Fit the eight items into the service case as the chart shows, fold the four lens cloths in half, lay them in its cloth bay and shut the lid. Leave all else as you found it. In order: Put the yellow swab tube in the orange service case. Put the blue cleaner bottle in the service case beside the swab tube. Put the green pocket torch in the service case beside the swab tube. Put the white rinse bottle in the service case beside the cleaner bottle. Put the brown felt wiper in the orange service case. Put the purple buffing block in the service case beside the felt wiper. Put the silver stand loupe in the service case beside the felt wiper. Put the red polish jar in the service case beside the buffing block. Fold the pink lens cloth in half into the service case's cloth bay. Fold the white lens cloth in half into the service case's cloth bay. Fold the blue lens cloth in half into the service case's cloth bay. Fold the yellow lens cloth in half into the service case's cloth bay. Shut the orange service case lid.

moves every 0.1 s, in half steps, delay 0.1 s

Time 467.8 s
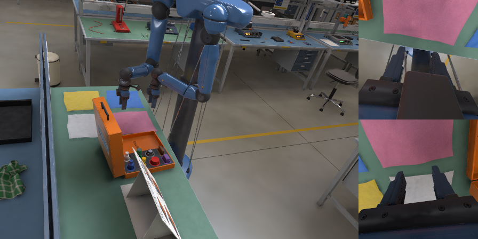C534 R460755642500600500539500408050e495706713 L506755661499600500462500592051e581706634

E420496
E398494
E394494
E409495
E441497
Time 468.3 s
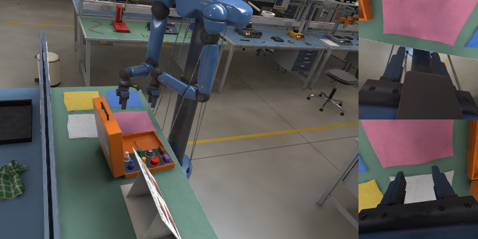C534 R460756642500600500539500408050e495706713 L506755661500600500462500592051e581706634

hold
hold
hold
hold
hold
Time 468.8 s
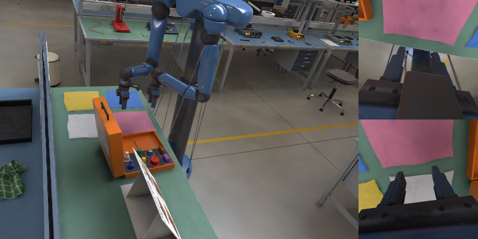C534 R460756642500600500539500408050e495706713 L506755661500600500462500592051e581706634

hold
hold
R500508500e500508500 L500508500e500508500
R500522500e500522500 L500522500e500522500
R500530500e500532500 L500530500e500532500
R500526500e500530500 L500526500e500530500
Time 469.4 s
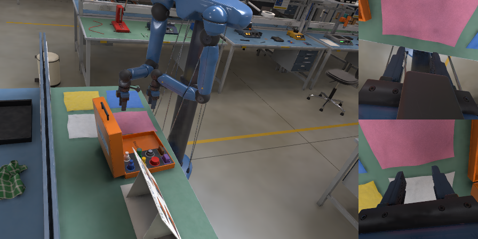C534 R460759642500600500539500408050e495708713 L506759661500600500462500592051e581708634

R500514500 L500512500
R500502500 L500502500
hold
hold
hold
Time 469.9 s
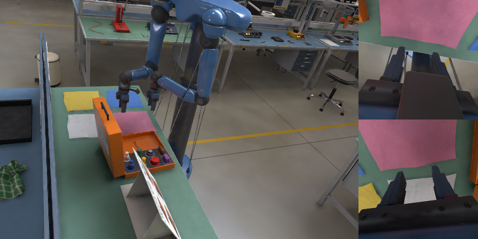C534 R460761642500600500539500408050e495712713 L506761661499600500462500592051e581711634

R499508502 L499508502
R496520502 L497520501
R495538504501502498500 L494538501501502498500
R494554506502502497500 L492554505502502497500
R491564506500502496500 L491566506502502497500
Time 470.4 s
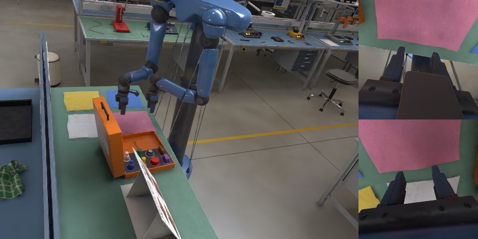C534 R459768643501600501538501407050e495712713 L505768661501600500462500593051e580711634

R489570507500502496500 L492572505500502496500
R490566508 L492566505500500496500
R494556506 L493554503501500498500
R498542503500502500500 L497542501
R501532503 L499532502
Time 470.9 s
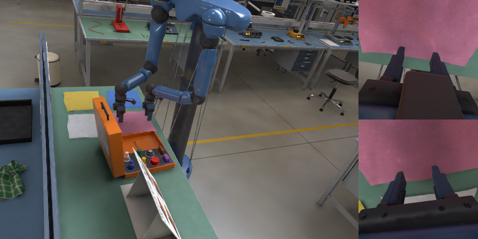C534 R457785644504600502537500407050e494712712 L503785663504600501463500593051e575712636

R501524503500500500500 L502524501
R502518501 L502518501
R502512501 L502512501501500498500
R500506500 L500508500
R500502500 L500504500
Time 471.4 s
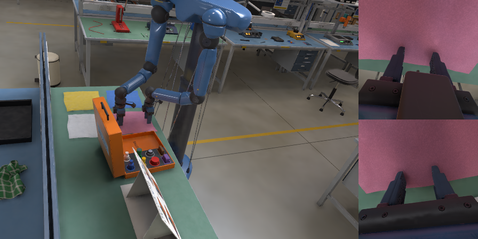C534 R457791645504600502536500407050e494712711 L503791663504600502463500593051e574712636

hold
hold
R500502500 L502502501
R500506500
L500502500
L500502500500500500497
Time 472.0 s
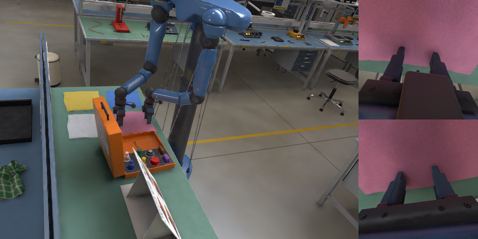C534 R457791645504600502536500407050e494712711 L503791663504600502463500593051e574712636

hold
R500500500500500500490 L500502500500500500490
R500500500500500500490 L500502500500500500490
R500500500500500500490 L500502500500500500490
L501502498500500500503
R500500500500500500497
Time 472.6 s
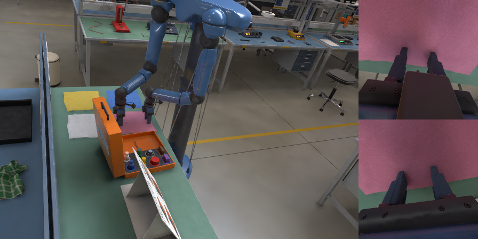C534 R457791645504600502536500407041e494712711 L503791663504600502463500593041e574712636

hold
R500500500501500498497 L500502500500500500496
hold
R500502500500500500500
hold
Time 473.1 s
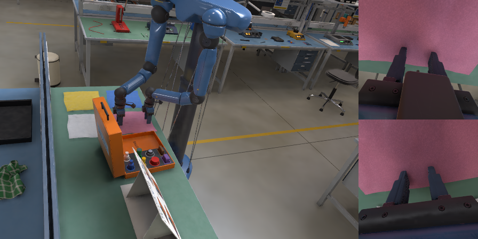C534 R457791645504600502536500407037e493712711 L503791663504600502463500593041e574712636

R500500500
hold
R500500500500500500492 L501502498501500498492
hold
hold
L502502501
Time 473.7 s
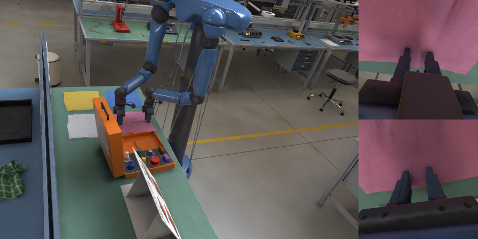C534 R457791645504600502536500407030e494712711 L503791663504600502463500593030e574712636

R500502500500500500495 L502502501500500500495
hold
R500500500
R500500500500500500493 L501502498498500499493
hold
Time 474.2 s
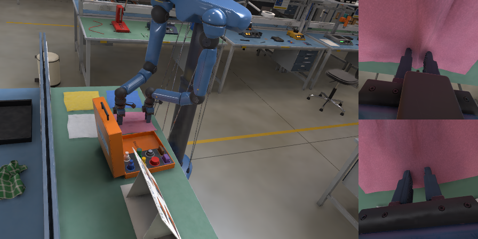C534 R457791645504600502536500407019e494712711 L503791663504600502463500593019e574712636

hold
hold
R500500500500500500494 L501502498500500500494
hold
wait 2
R500500500500500500496 L503502499500500500495
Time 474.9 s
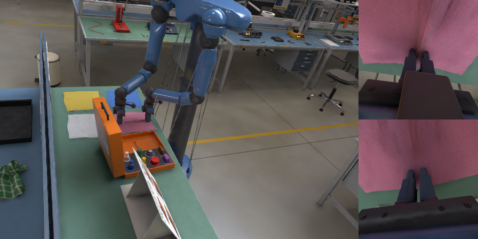C534 R457791645504600502536500407012e494712711 L503791663504600502463500593013e574712636

hold
R500500500500500500503 L501502498498500499503
hold
hold
R500502500500500500495 L501502498500500500495
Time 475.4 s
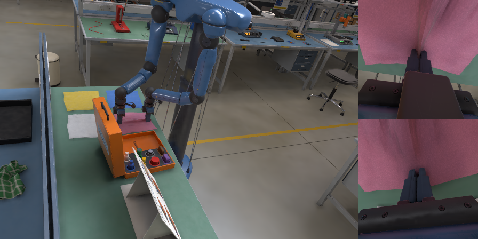C534 R457791645504600502536500407006e494712711 L503791663504600502463500593006e574712636

hold
R501500498
hold
hold
hold
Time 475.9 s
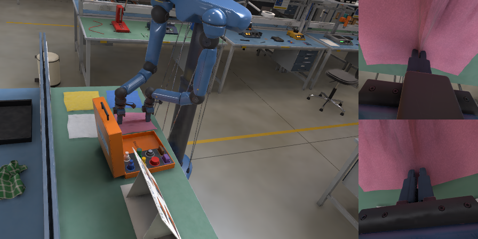C534 R457791645504600502536500407008e494712711 L503791663504600502463500593003e574712636

hold
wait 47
R500498500501500498540
R500498500501500498540
R500498500500500500540
R502498501500500500540
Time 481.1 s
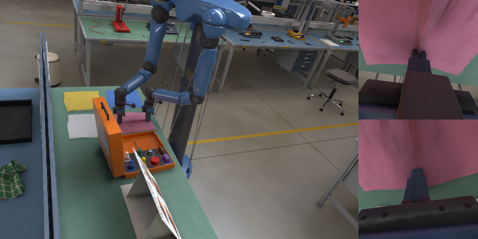C534 R457791645504600502536500407000e493712711 L503791663504600502463500593003e574712636

R502500501500500500540
R503504499500500500540
R503504499500500500528
R500504500
R500504500
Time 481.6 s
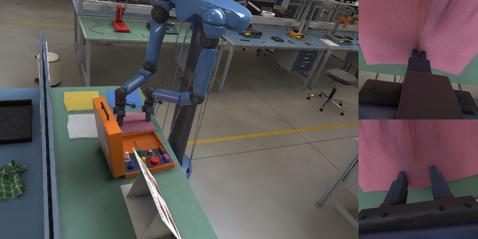C534 R458791645504600502536500407050e494712711 L503791663504600502463500593003e574712636

hold
R500504500500500500492
hold
hold
hold
R500504500500500500494
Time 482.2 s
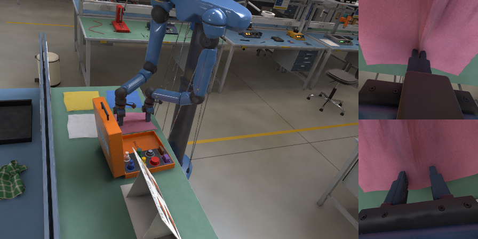C534 R458791645504600502536500407042e494712711 L503791663504600502463500593003e574712636

hold
hold
hold
R500504500501500498493
hold
hold
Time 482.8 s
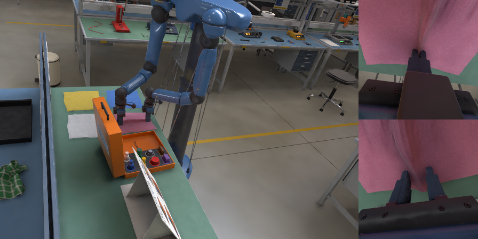C534 R458791645504600502536500407030e494712711 L503791663504600502463500593003e574712636

R499504502500500500500
R501504503500500500494
hold
R500504500
hold
R500504500500500500493
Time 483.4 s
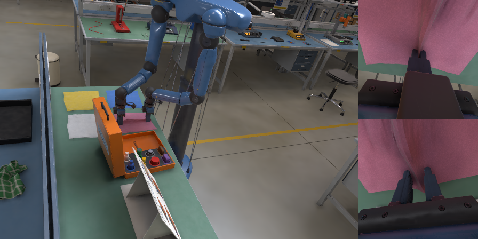C534 R458791645504600502536500407025e494712711 L503791663504600502463500593003e574712636

hold
hold
hold
R502504501501500498493
hold
hold
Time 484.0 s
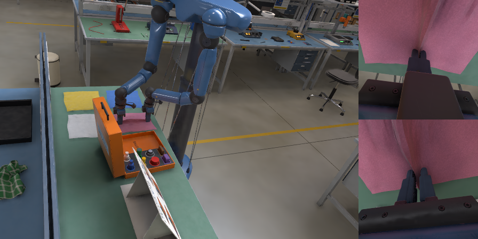C534 R458791645504600502537500407012e494712711 L503791663504600502463500593003e574712636

R499504502500500500500
R499504502500500500496
hold
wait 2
R502504501500500500495
hold
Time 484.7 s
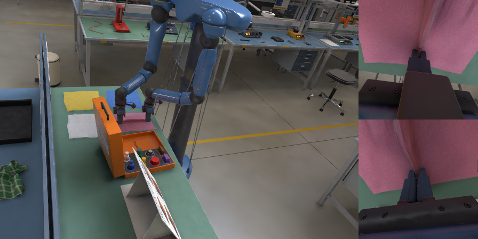C534 R458791645504600502537500407007e494712711 L503791663504600502463500593003e574712636

hold
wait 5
R502500501 L500496500
R502492501 L502490501
R500478500 L500476500
R500464500 L500466500
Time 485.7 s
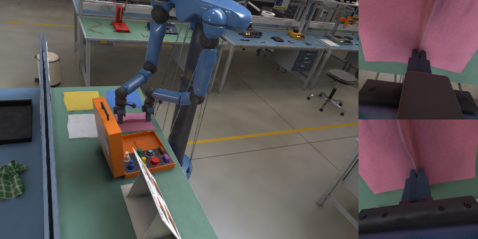C534 R458791645504600502537500407002e494712711 L503790663504600502463500593003e574712636

R499456502 L500456500
R499452502 L500452500
R500450500 L500450500
R499448497 L500450500
R500446493 L500448496
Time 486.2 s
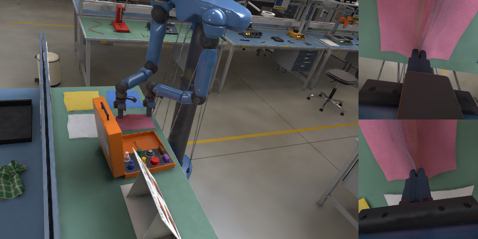C534 R458779645504600501537500407002e495712713 L503778663504600502463500593003e576712636

R502444489 L501446491
R505444482 L502446485
R504446474500498500500 L505446477
R505448465 L506448468499498502500
R507450459499498502500 L505450463499496502500
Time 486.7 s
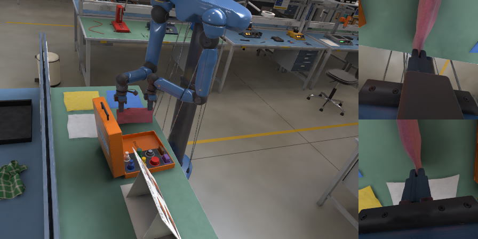C534 R458764641504600501537500407002e494712711 L504763659504600502463500593003e578712635

R506454461499498502500 L504456464
R505462465 L505462470497498501500
R503474476500498500500 L504474479
R504484486 L501484487
R502492494 L502492494
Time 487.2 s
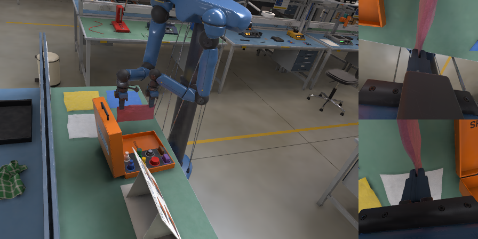C534 R460752632503600501539500408002e490711702 L505752651502600501461500592003e580712636

hold
hold
hold
hold
hold
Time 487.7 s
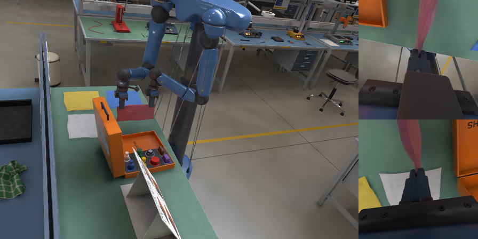C534 R460751631503600501539500408002e490710701 L505751650503600501461501592003e580712636

hold
hold
hold
hold
hold
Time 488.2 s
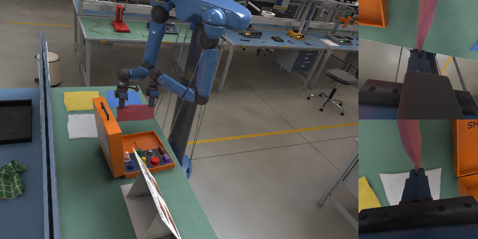C534 R460752631503600501539500408002e490710701 L505751650503600501461500592003e580712636

hold
hold
R501498498
R503498492 L502500494
R503500483497498501500 L502500485500498500500
R505500465496498500500 L505500470497498501500
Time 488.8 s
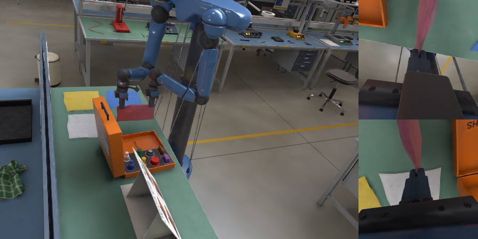C534 R460751630503600501539500408002e490710701 L505751649503600501461500592003e581712636

R508500450493498500500 L507500455493498500500
R512500439491496499500 L510500443491496499500
R513498430491496499500 L512500436491496499500
R515498427491496499500 L511500434491496499500
R514500429490496501500 L511500434490496501500
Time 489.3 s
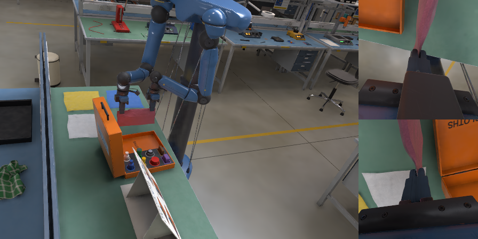C534 R463752616503600496542495409002e488708693 L508752637503600496458505591003e584711637

R513500430490496501500 L512498436490496501500
R516498430491498499500 L513498435491498499500
R518498431491498499500 L516500434491498499500
R518500431491498499500 L517502435489498498500
R521502433492498497500 L521502437492498497500
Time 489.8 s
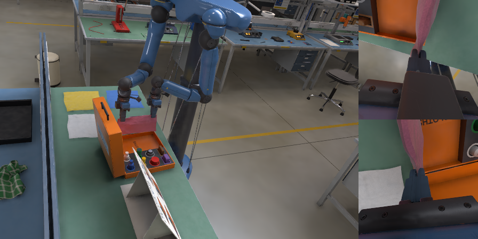C534 R467752597503599488544488411002e487703680 L511752618503599488456512589003e586711641

R523502437492498497500 L522502438492498497500
R524502439492500497500 L524502439492498497500
R526502441492500497500 L526504441493500496500
R522506446 L524508447495500497500
R522510450495500497500 L521512452494500498500
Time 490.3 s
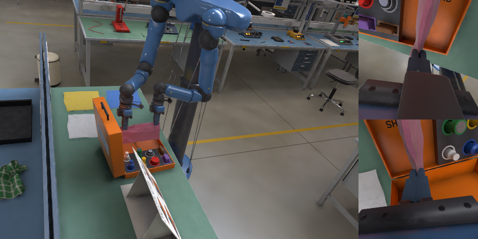C534 R473753579506598482545481412002e487697668 L517752601506598482455519588003e585711645

R518516457495500497500 L519516458494500498500
R515520465494500498500 L516520463495500497500
R514520471 L514520471
R510516476497500498500 L512518477497500498500
R506512483 L508512484
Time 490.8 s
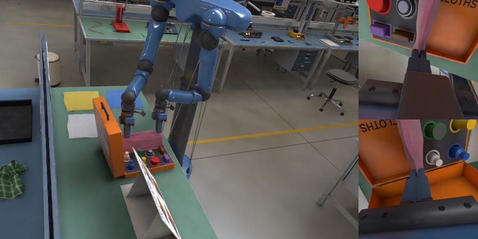C534 R478757568507597478544477413002e487690659 L522757590508597479456523587003e583711647

R504508490 L504506490
L502502497
hold
hold
hold
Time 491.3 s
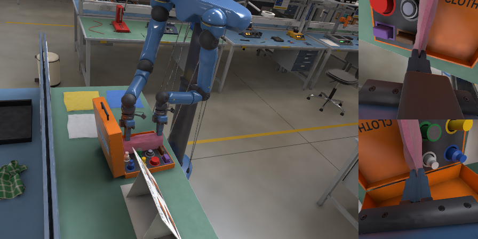C534 R479759565508597477544476413002e487687656 L523759587508597477456524587003e583711647

hold
hold
hold
hold
hold
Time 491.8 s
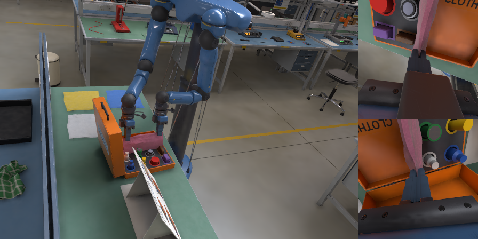C534 R479759565508597477544476413002e487687656 L523759587508597477456524587003e583711647

hold
hold
R499502502497500501500 L498502503498500499500
R497504505 L496504507
R494508513497500498500 L494508513496500500500
R491512518495500497500 L492512516494500498500
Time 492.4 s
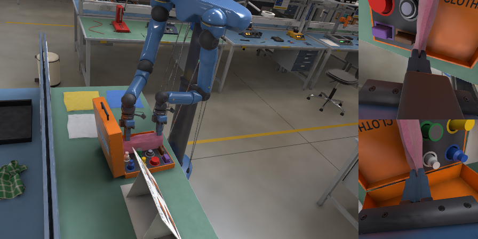C534 R479760566508597476544475414002e487688657 L523760588508597476456525586003e583711647

R490520524495500497500 L489518521495500497500
R488524523494500498500 L487522525495500497500
R487528525494500498500 L487528525494500498500
R487528525495500497500 L488530526494500498500
R488530526495500497500 L488530526495500497500
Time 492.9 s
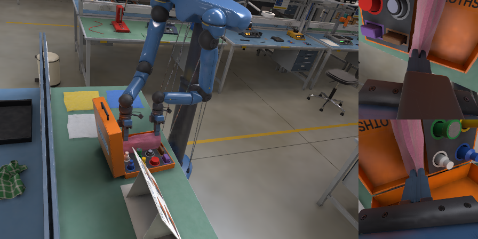C534 R476766572511595471543470415002e486695665 L520766595511595471457531585003e586710645

R488530523494500498500 L487530525495500497500
R487530525495500497500 L487530525497500498500
R487530525495500497500 L488528523497500498500
R488528523494500498500 L489526521495500497500
R489528521494500498500 L491526522494500498500
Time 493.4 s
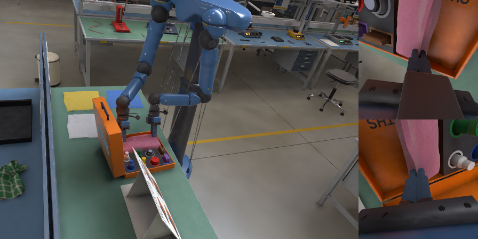C534 R472775579513593467542464417002e485699672 L516775601514593467458536583003e585711642

R492526521495500497500 L491526522494500498500
R492526521495500497500 L490526520495500497500
R489526521494500498500 L490526520497500498500
R490524520495500497500 L490524520497500498500
R491522518495500497500 L491522518497500498500
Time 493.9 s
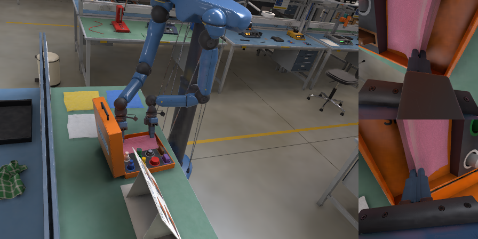C534 R470782585515591462542459419002e485702678 L513782607516591462458541581003e582711639

R491518514 L492518516497500498500
R495514511498500499500 L495512511497500498500
R497508508498500499500 L497508508
L499506502
hold
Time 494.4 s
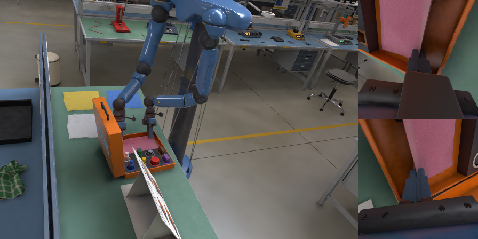C534 R468785588517590459541456420002e484703681 L512786610517590459459544580003e579712638

hold
R501502498 L500496496
R504496493503500502500 L504490490502500501500
R508486484505500503500 L508480484503500502500
R512474477507500504500 L512472477505500503500
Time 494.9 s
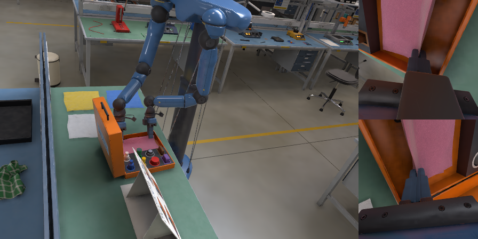C534 R468785587516591461541458419002e484703681 L512784609516590461459543581003e579712638

R514464471507500504500 L515466472507500504500
R516460467508500503500 L516464467508500505500
R517460466510500504500 L517462466510500504500
R514460466510500506500 L516460467510500504500
R514460466511500505500 L516460467508500505500
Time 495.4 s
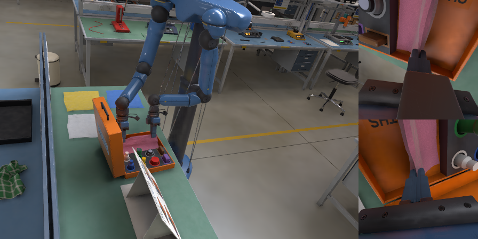C534 R472775578513594468543466416002e485699673 L516775600512594468457534584003e585711642

R516460467511500505500 L515460469508500505500
R516458467511500505500 L515460469511500505500
R515460469512500507500 L515460469511500505500
R514464471512500507500 L515464469511500505500
R513468472511500505500 L513470472510500504500
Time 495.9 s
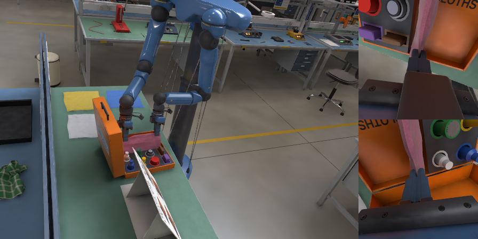C534 R477764569507597478544477413002e486691660 L520764592507597478456523587003e584711646

R512478474510500504500 L510478476508500505500
R509488478508500505500 L509488478507500504500
R507500485 L507500485506500502500
R505508492503500502500 L504510493504500500500
R501514498 L502514497502500501500
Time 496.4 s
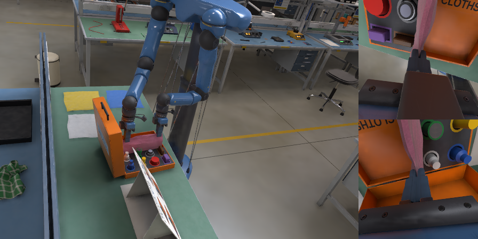C534 R479761564504599485545485412002e488680649 L523761586504599485455515588003e581711647

R499512502 L500512500
R499508502 L501510503
R500504500
R500502500 L500502500
hold
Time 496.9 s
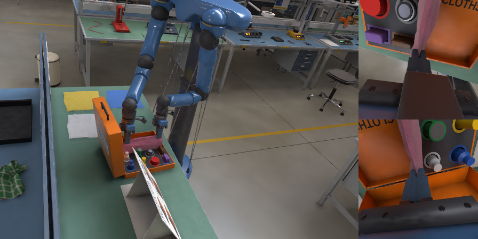C534 R479763564503599486545486412002e487676645 L523763586503599486455514588003e581711647

hold
hold
hold
R498500503 L498500503
R497504508498500499500 L497504508498500499500
R494510513495500497500 L494508513497500498500
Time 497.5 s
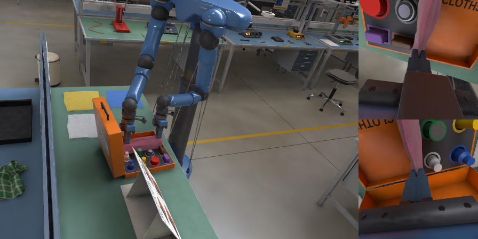C534 R479763564503599486545486412002e487676646 L523763586503599486455514588003e581711647

R491512518493500496500 L491510518494500498500
R488514523492500497500 L489514521492500497500
R488518526490500496500 L488518526492500495500
R487522528492500495500 L487522528492500495500
R487524528492500495500 L487524528490500496500
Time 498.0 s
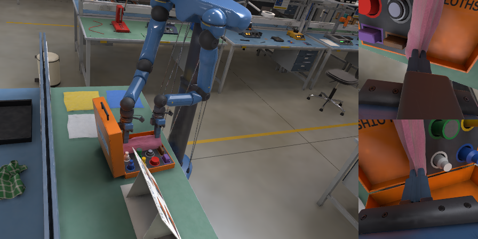C534 R476767569507598479544479413002e486688657 L520767591507598479456521587003e583711647

R486524526490500496500 L487524528490500496500
R485526528490500496500 L485524528492500495500
R486526529492500495500 L485526528492500495500
R486526526492500495500 L487526528492500497500
R487524525490500496500 L487524525492500497500
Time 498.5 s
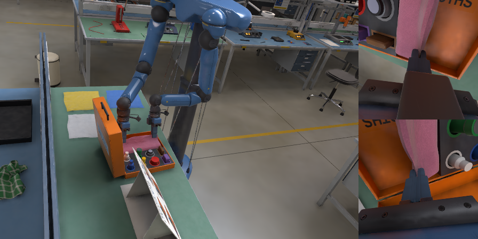C534 R473774576511595471543469415002e485696668 L516774599511595470457532585003e585711643

R487524525490500496500 L487524525493500496500
R490524524492500497500 L488524523493500496500
R489524521493500496500 L489522521495500497500
R489524521493500496500 L491522522495500497500
R489524521495500497500 L489522521495500497500
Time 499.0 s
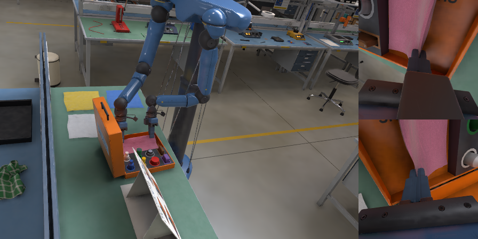C534 R469781583515592464542461418002e484701676 L513781605515592464458539582003e582711640

R490520520494500498500 L490520520494500498500
R494518517494500498500 L492518516496500500500
R495512511497502498500 L495512511497500498500
R496506507 L496506507
L498504503
